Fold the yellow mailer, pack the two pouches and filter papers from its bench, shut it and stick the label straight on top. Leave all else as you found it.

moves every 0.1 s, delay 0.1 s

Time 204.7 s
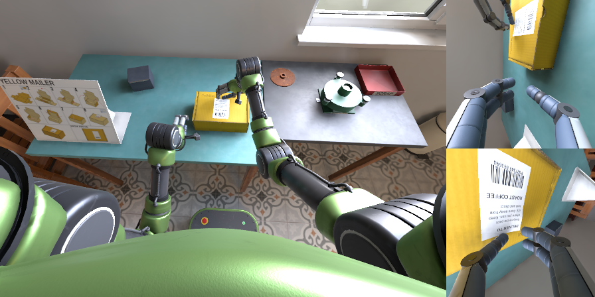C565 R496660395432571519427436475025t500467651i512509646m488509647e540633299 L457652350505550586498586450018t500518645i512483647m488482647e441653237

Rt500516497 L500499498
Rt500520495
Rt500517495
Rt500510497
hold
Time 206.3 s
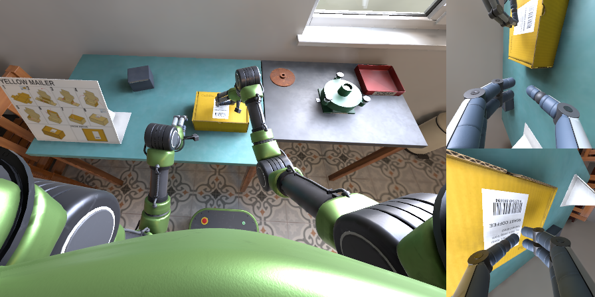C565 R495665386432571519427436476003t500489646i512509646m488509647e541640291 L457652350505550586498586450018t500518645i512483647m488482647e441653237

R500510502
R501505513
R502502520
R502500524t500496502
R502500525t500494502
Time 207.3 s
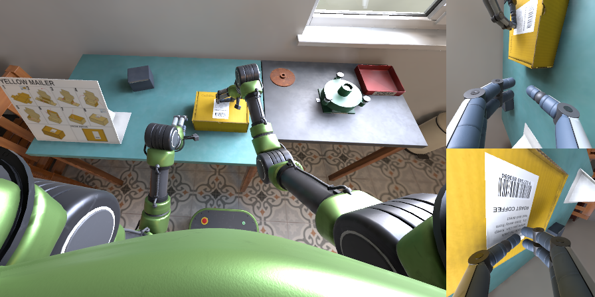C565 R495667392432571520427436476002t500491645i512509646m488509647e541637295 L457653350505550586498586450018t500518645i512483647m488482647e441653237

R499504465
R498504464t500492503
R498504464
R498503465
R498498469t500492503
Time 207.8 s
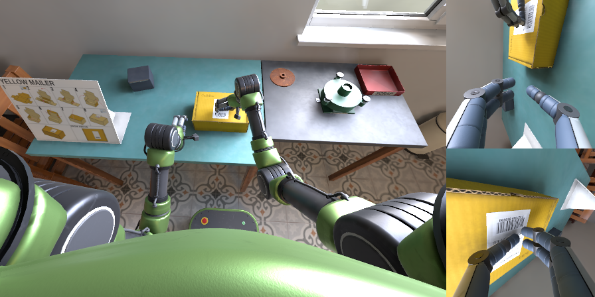C565 R495667379432571520427437476003t500490645i512509646m488509647e542643284 L457653350505550586498586450018t500518645i512483647m488482647e441653237

R499491475
R499479483
R500469491t500496501
R500472496t500503499
Rt500506498
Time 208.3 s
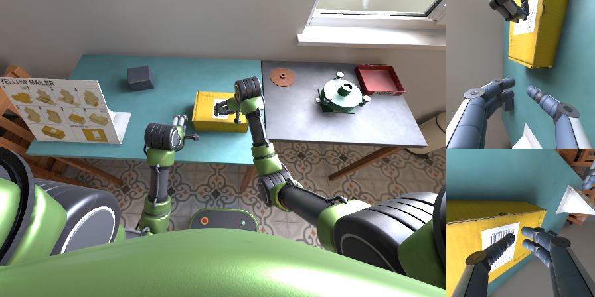C565 R494659372432571519427436476009t500484647i512509646m488509647e542644282 L457653350505550586498586450018t500518645i512483647m488482647e441653237

R500494499t500506498
hold
hold
hold
R511495493t500493500i500509500m500509500 L500497497t500508500i500492500m500492500
R521491487t500484500i500517500m500517500 L500495495t500517500i500483500m500484500
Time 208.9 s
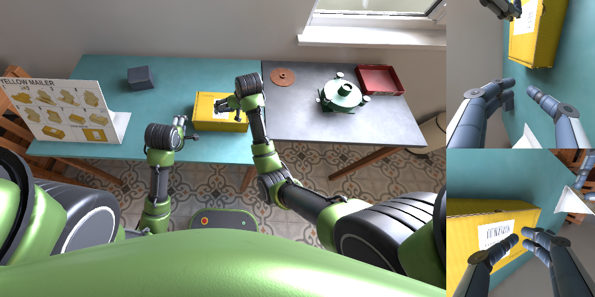C565 R495658372432571519427436476006t500488646i512511647m488511647e542644282 L457652350505550586498586450020t500519645i512482647m488482647e441653237

R529488481t500476500i500524500m500524500 L500493493t500520500i500480500m500481500
R531487479t500478500i500522500m500522500 L501493493
R532487479 L500493493
R532487479 L500493493
R532487480501500500500 L500493493i500499500
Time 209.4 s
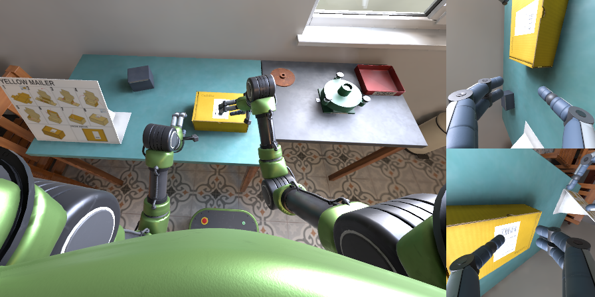C565 R505654365432571520427436476056t500462646i512536647m488536647e546647277 L457650348505550586498586450058t500538646i512463647m488464647e441653236

R533487479502500500500 L500493493
R532487479504500500500 L500493493
R532487479505500501500 L500493492
R532487479506500501500 L499493492
R531488480506500500500 L499493493
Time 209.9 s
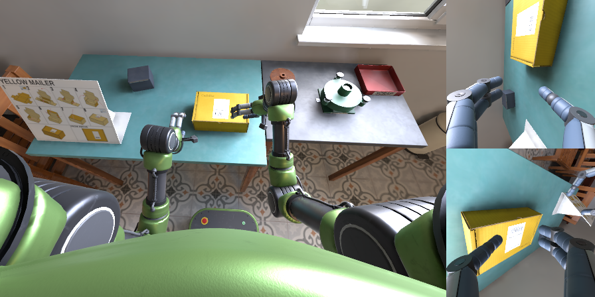C565 R520648356432569523427437473059t500461646i512537646m488537647e551650269 L457647345505550586498586450059t500539645i512462647m488463647e441653236

R522491485505500500500 L499495495
L500497497
hold
hold
hold
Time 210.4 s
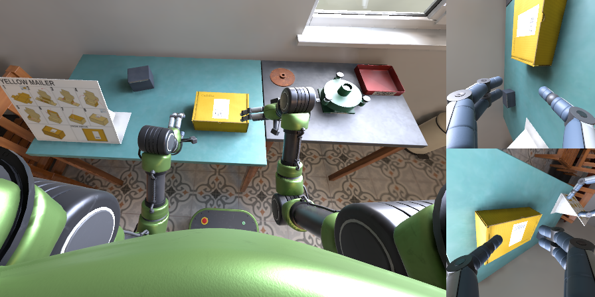C565 R525646353432568526427438470059t500461646i512537646m488537647e553651266 L456646344505550586498586450059t500539645i512462647m488463647e441653235

hold
hold
hold
hold
hold
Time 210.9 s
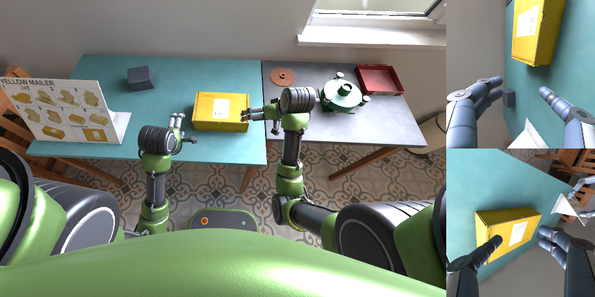C565 R525646353432568526427438470059t500461646i512537646m488537647e553651266 L456646344505550586498586450059t500539645i512462647m488463647e441653235

hold
hold
hold
hold
hold
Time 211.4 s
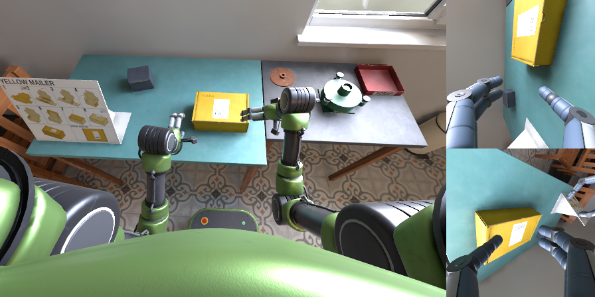C565 R525646353432568526427438470059t500461646i512537646m488537647e553651266 L456646344505550586498586450059t500539645i512462647m488463647e441653235

done
